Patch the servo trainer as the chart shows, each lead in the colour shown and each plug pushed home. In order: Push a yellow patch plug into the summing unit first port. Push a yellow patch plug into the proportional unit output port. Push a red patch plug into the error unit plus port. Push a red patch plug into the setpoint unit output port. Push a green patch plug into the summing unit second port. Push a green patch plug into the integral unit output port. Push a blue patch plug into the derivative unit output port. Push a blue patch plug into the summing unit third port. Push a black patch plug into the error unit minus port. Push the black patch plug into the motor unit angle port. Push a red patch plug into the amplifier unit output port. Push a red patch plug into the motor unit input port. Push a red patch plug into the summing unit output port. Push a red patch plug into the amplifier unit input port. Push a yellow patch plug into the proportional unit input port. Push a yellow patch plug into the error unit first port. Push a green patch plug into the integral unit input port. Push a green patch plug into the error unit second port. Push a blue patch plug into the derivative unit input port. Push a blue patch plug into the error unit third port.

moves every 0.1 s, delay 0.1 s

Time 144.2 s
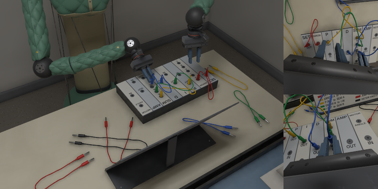C544 R515757544547549427416501446012e367760578 L565727545506597475402500478029e605649675

R498511501
R499509500500500501500
R499511500
R498511500
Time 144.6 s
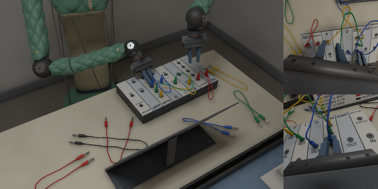C544 R515761544548548426416500446012e366761578 L565727545506597475402500478029e605649675

R498509500
hold
hold
R498501501
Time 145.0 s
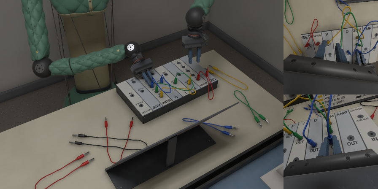C544 R515763544548548426416500446012e365761579 L565727545506597475402500478029e605649675

R498497501
hold
hold
hold
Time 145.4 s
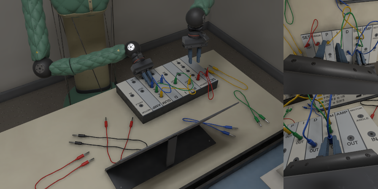C544 R515763544547549427416500446012e366762579 L566727545506597475402500478029e605650675

R498496501500500500517
hold
R498497501
hold
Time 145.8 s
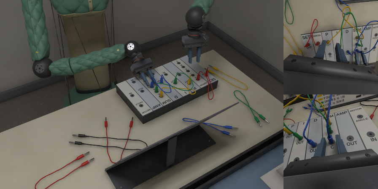C544 R515762544547549427416500446029e366761579 L565727545506597475402500478029e605649675

hold
hold
R495488508e503498497 L486499493502498500500
R490475515e502498497 L473499483504496501500
R487465516e504497496 L462499475507493502500e493493444
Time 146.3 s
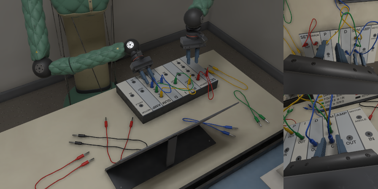C544 R514759547547549427416500446029e365761579 L562727543506597477403500476029e605649672

R486457516e506495494 L455499471510489503500e489492432
R480454511502501501500e504492491 L450499469512487504500e484494426
R472457503504501503500e498491488 L449500468512487505500e479497427
R461469494505500503500e483492487 L449500468511487505500e476500431
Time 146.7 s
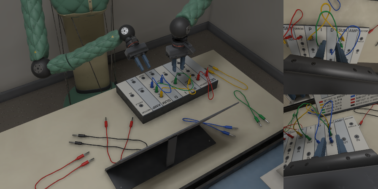C544 R506741552546552428416500446029e365759576 L542728529503600493408500461029e601646645

R451479487505500504500e468494488 L448501468511486506500e473502433
R444486482505500504500e459493489 L447501467511486507500e470505436
R444490481505500503500e456492490 L448501467511486508500e468509441
R446493481506500503500e456491492 L450501468510487508500e468512447
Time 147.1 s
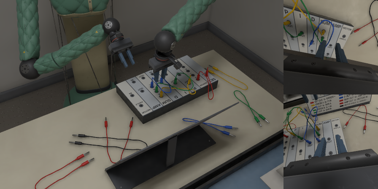C544 R485733546544559432416500446029e351757571 L520729515493599510418500442029e589646617

R445493481506500504500e454490494 L449502468509487508500e466514449
R445493481505500504500e453488495 L448503467509487509500e464517451
R446494482505501504500e453487496 L450504468508487510500e464519456
R445494481505501504500e451485498 L449505468508486510500e463522459
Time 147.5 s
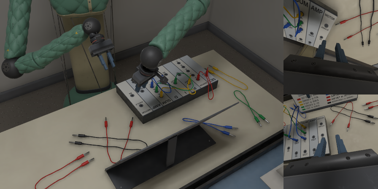C544 R461731537540567438416500446029e331753569 L498731500477595522432501427029e575650597

R445495481505500504500e450483500 L449505467507486511500e462524462
R444496480506500504500e449482501 L448506467507486511500e461526464
R446496481506500503500e451481503 L450507468506486511500e461528468
R447496481505500503500e452479505 L450509468505486512500e460530470
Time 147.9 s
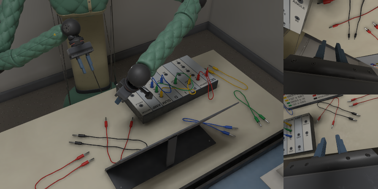C544 R437729528536574444416500446029e308745569 L475734485457586527449501414029e561658581

R446496480505501504500e452477507 L451511468505486512500e459532472
R445496480505500504500e453475508 L452516469504486512500e458536475
R446496481505500504500e454474509 L455521471503487512500e459539480
R447497481505500503500 L465534478503487513500e464545487
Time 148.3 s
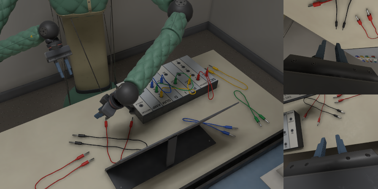C544 R412728519532580450416500446029e286735573 L453740470437575522467501405029e545670571

R447497481506500503500 L475544484502486513500e471550496
R447497481506500504500 L484548490501487512500e477551503
R448496481505500504500 L488545495500489510500e479545503
R447497480505501504500 L490538498500492507500
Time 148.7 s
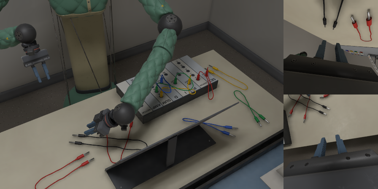C544 R388727510528586457416500446029e266722579 L442759463422561512486501401029e535689569

R450497481505500504500 L492526500
R453497483505500503500 L495515501499499501500
R459498486504500502500
R466498489502500502500
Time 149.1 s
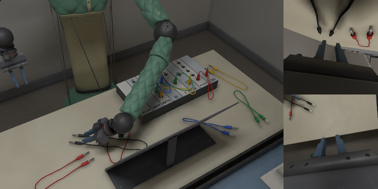C544 R367727502524590464416501446029e251710586 L438770463418557508491500400029e531699570

R473497491
R486498495500500501500
hold
hold
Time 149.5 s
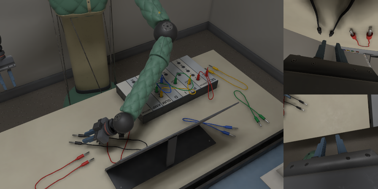C544 R357726498523591465416500446029e245703590 L439769463418557508491500400029e531699571

R501498501
hold
hold
R501498502 L502498502
R502498502
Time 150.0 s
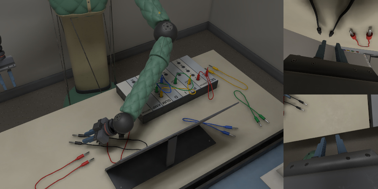C544 R357726498522591465416500446029e245703590 L438770463418557508491500400029e531699571

L502498502
hold
hold
hold
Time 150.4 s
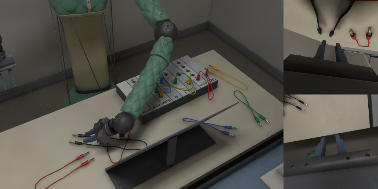C544 R357726499522591465416500446029e245703590 L439770463418557508491500400029e531699571

L493505502
L486512503500501500500
L484515503500502500500
L486513503
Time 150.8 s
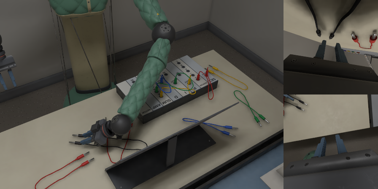C544 R357726499522591465416500446029e245703590 L436773463418557508490500401029e529701570

L488511503500501500500
L491508503
L493505503
R501498502 L497503502
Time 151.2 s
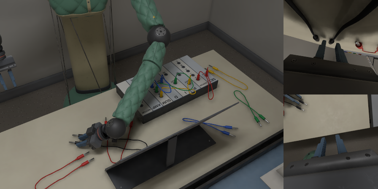C544 R357726498522591465416500446029e245703590 L430778464419557510488500401029e523705569

L499501501e484500493
L500499501500501500500e485499494
hold
hold
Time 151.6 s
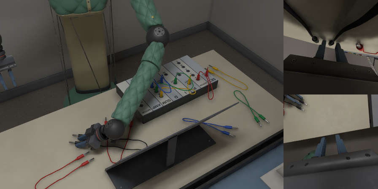C544 R357726499522591465416500446029e245703590 L429780464419557511487500401029e522704568

L500498501499500500471
hold
L501498502
hold
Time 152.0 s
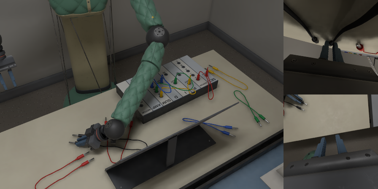C544 R357726499522591465416500446029e245703590 L429780464419557510487500401013e522704568

hold
hold
L501485501
L501471501500500499500
L501458501500501498500
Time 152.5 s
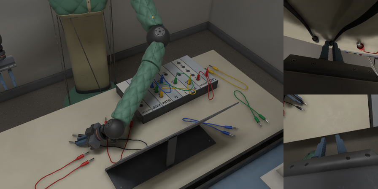C544 R357726499522591465416500446029e245703590 L429778464419557510487500401013e523703569

L500451502500503497500e502472490
L500443502499505494500e501462486
L501441502499506492500e498460485
L500438501499507492500e494458485
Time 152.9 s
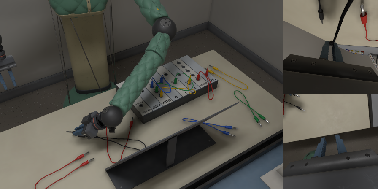C544 R357726499522591465416500446029e245703590 L429757464423562513484500401013e529690566

L501438501499507492500e491459485
L501438502498507492500e491461488
L501437502497507492500e490459489
L501438502498507492500e486461489
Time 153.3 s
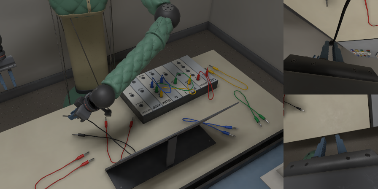C544 R357726499522591465416500446029e245703590 L429734464431570518475500403013e531670562

L501438502498507492500e484461490
L500438502497507492500e482461489
L501440501497506492500e480463490
L501440501497506492500e479464492
